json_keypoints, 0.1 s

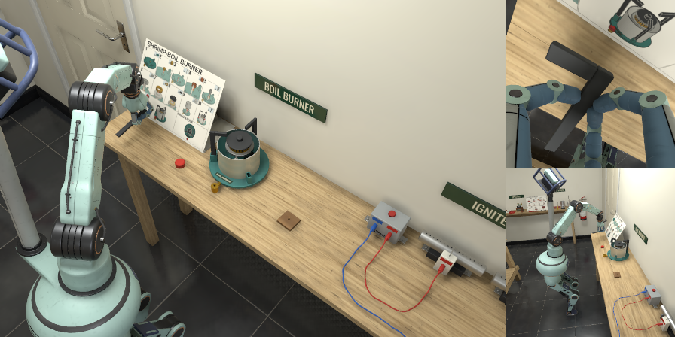R 485 361 91, 11 12 -99, 3 -99 -12, 12, tips 0 -20 132, 6 9 129, -6 9 130. Base. Camera -253 -797 1330, 50 40 -76, 63 -78 0
{"arm": {"points": [471.8, 347.1, 209.0, 484.2, 377.2, 92.4, 485.3, 345.7, 88.7], "thumb": [0.0, -20.2, 132.1], "index": [5.6, 9.0, 129.5], "middle": [-6.3, 8.9, 129.8]}, "base": [0.0, 0.0, 0.000]}

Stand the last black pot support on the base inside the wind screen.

{"arm": {"points": [450.7, 334.5, 258.3, 474.7, 375.4, 147.0, 477.0, 346.5, 140.9], "thumb": [0.0, 3.9, 113.5], "index": [-15.4, -9.1, 102.5], "middle": [14.7, -8.2, 102.7]}, "base": [0.1, -0.1, 0.000]}
